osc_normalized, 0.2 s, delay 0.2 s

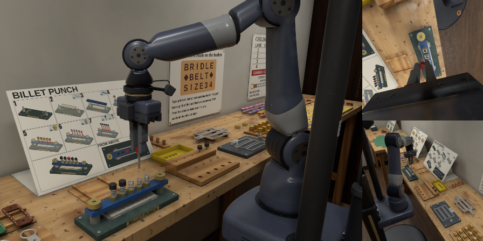R 311 325 156, 0 0 -100, -100 -1 0, 15. Base. Camera -239 779 413, 65 -72 -26, -74 -68 3

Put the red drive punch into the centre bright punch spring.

[-0.011, 0.041, -0.026, 0.000, 0.000, 0.000, 1.00, 0.000, 0.000, 0.000]
